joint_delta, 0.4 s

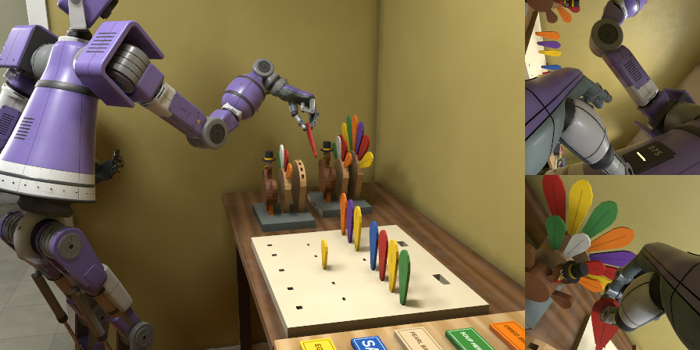R joints 64 8 3 82 -43 -98 7, 564 -406 279, -27 -45 -85, 75 -65 10, 1, tips 15 38 124, 24 55 125, 6 53 126, -10 42 56. L joints -13 22 -18 106 134 -88 5, 104 34 236, -57 -44 70, -57 82 5, 96, tips 15 12 123, 21 -106 124, 4 -106 125, -13 -107 122. Torso joints 481. Base. Camera -870 -1258 583, 78 56 -27, 58 -82 -3

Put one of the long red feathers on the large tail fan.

R585417414283426505618499t501513496i499494498m500493496r500500501 L500500500499500500500500 B500500500
